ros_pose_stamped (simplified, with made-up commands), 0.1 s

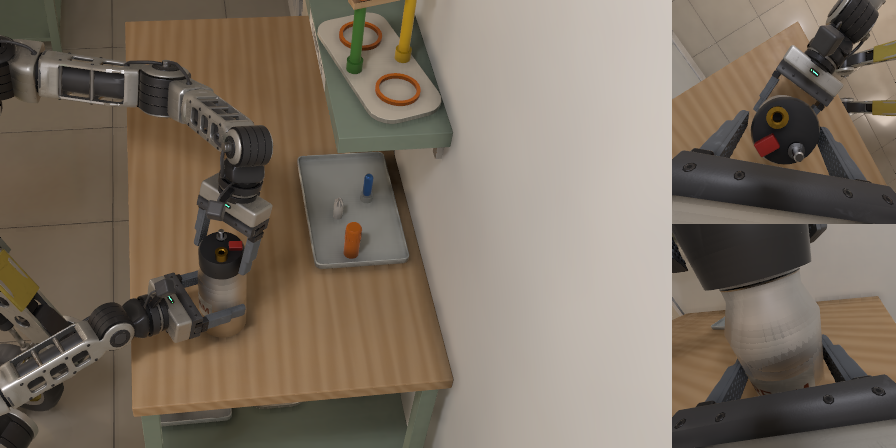R 544 82 78, 62 77 -17, 78 -63 0, 81. L 542 78 189, -10 -27 -96, -96 28 2, 85. Camera 998 -905 1475, -18 64 -74, 94 34 7
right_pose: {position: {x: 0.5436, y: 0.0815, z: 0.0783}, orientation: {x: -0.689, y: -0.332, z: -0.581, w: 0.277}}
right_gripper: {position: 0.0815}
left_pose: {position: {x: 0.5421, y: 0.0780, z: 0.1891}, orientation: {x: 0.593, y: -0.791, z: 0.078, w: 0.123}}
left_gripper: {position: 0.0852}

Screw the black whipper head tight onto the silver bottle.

right_pose: {position: {x: 0.5436, y: 0.0815, z: 0.0783}, orientation: {x: -0.691, y: -0.332, z: -0.580, w: 0.277}}
right_gripper: {position: 0.0713}
left_pose: {position: {x: 0.5420, y: 0.0774, z: 0.1893}, orientation: {x: 0.618, y: -0.783, z: 0.041, w: 0.065}}
